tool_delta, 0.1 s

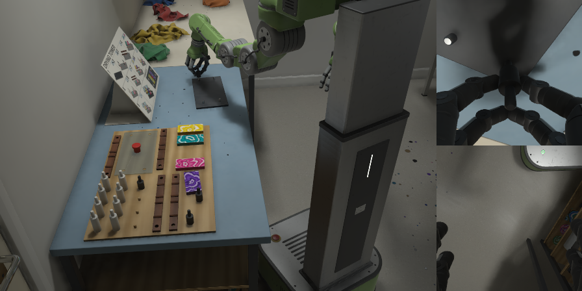R 496 864 1646, 0 100 0, -88 0 -47, 126, tips 18 -74 147, 18 74 147, -18 74 147, -18 -74 147. L -142 830 1762, -15 97 21, -83 0 -56, 16, tips 18 16 146, 18 -16 146, -18 -7 143, -18 5 143. Base. Camera 887, -3 58 81, 100 5 0

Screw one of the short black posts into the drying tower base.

R500500500500500500500 L501499505497498500485t500490496i500515494m500505497r500495498 B500500500
